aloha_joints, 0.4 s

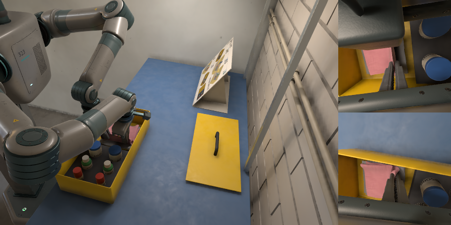R joints 92 44 -103 117 -86 69 82, 516 -154 47, -7 22 -97, -21 -96 -20, 4. L joints 109 -15 -116 103 98 -69 100, 431 -136 46, 14 18 -97, -19 -96 -20, 5. Torso joints 645. Base. Camera 684 -831 765, 1 78 -63, 100 4 6
[1.898, -0.261, -2.020, 1.804, 1.717, -1.213, 1.753, 0.04, 1.609, 0.767, -1.792, 2.035, -1.499, 1.199, 1.439, 0.03, 0.645, 0.000, 0.000, 0.000]

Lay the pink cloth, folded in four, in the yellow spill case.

[1.886, -0.265, -2.021, 1.801, 1.702, -1.214, 1.761, 0.05, 1.598, 0.771, -1.791, 2.036, -1.511, 1.198, 1.438, 0.00, 0.647, 0.000, 0.000, 0.000]
